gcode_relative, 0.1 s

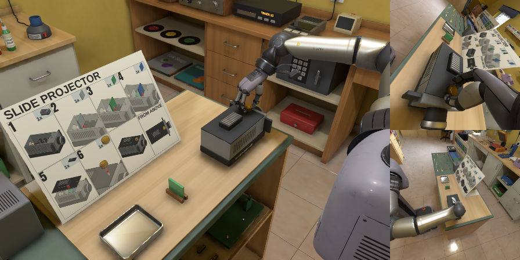R 446 -357 918, -2 -1 -100, 53 85 -2, 20, tips 13 25 103, 20 57 105, 5 58 104, -8 34 52. Base. Camera 101 423 1483, 45 -65 -62, -82 -57 0

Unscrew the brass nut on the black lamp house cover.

G91 G1 X0.7 Y0.3 Z0.0 A0.1 B-0.1 C11.7 S5.2
M100 (ring) 0.0 0.0 -1.3
